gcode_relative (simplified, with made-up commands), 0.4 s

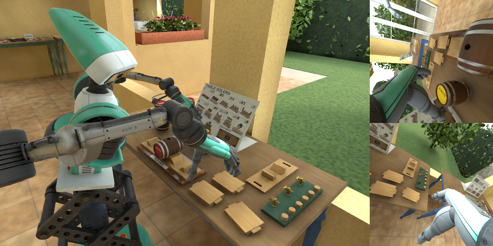R 322 -403 306, 0 0 -100, 100 0 0, 96, tips 15 -12 123, 21 106 124, 4 106 125, -13 107 122, -28 104 102. L 483 137 192, 57 0 -82, 1 100 0, 96, tips 15 13 123, 21 -106 124, 4 -107 125, -13 -107 122, -28 -105 102. Base. Camera 70 -865 712, 32 84 -44, 94 -34 2

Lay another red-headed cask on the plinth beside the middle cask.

T2 G91 G1 X78.0 Y133.6 Z56.3 A26.0 B-10.2 C-5.8 S96.0
